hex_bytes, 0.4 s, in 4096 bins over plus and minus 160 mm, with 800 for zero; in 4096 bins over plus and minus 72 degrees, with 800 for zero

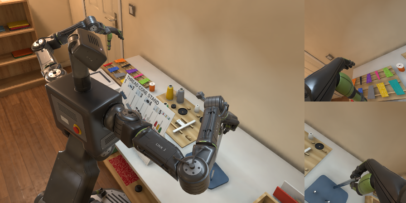R 324 770 795, -1 100 0, 86 1 52, 6, tips 14 33 124, 24 54 126, 6 55 125, -10 42 56, -22 41 51. L -210 678 1458, 17 96 20, -62 26 -74, 96, tips 15 12 123, 21 -106 124, 4 -106 125, -13 -107 122, -28 -104 102. Base. Camera 1008, 2 61 79, 100 -2 0

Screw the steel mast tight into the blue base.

7F48077FD7F7806C22FFF8008008008008008008008008007FE80E7F18008008007FD7F8808800800800000800800800800800800800800800800800800800800800800800800
